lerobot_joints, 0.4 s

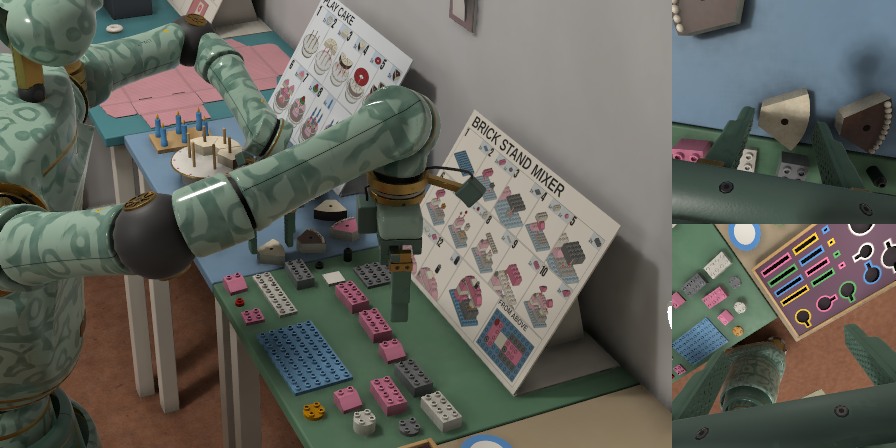R joints 135 41 -102 61 -126 137 149, 604 -355 339, 0 0 -100, 0 -100 0, 110. L joints 104 53 -107 119 108 -90 21, 459 233 34, 0 1 -100, 95 30 0, 56. Torso joints 195. Base. Camera 461 -1454 1081, 6 86 -51, 100 -6 1
{"right_j1.pos": 135.1, "right_j2.pos": 40.9, "right_j3.pos": -102.3, "right_j4.pos": 61.3, "right_j5.pos": -125.6, "right_j6.pos": 137.0, "right_j7.pos": 148.7, "right_grip.pos": 100, "left_j1.pos": 104.5, "left_j2.pos": 53.1, "left_j3.pos": -106.6, "left_j4.pos": 118.8, "left_j5.pos": 107.5, "left_j6.pos": -90.3, "left_j7.pos": 21.4, "left_grip.pos": 51, "t1.pos": 195.2, "forward.pos": 0.0, "left.pos": 0.0, "turn_left.pos": 0.0}

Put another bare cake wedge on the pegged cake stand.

{"right_j1.pos": 135.1, "right_j2.pos": 40.9, "right_j3.pos": -102.3, "right_j4.pos": 61.3, "right_j5.pos": -125.6, "right_j6.pos": 137.0, "right_j7.pos": 148.7, "right_grip.pos": 100, "left_j1.pos": 102.3, "left_j2.pos": 53.0, "left_j3.pos": -106.7, "left_j4.pos": 117.8, "left_j5.pos": 105.3, "left_j6.pos": -88.4, "left_j7.pos": 20.2, "left_grip.pos": 36, "t1.pos": 195.2, "forward.pos": 0.2, "left.pos": 0.0, "turn_left.pos": 0.0}
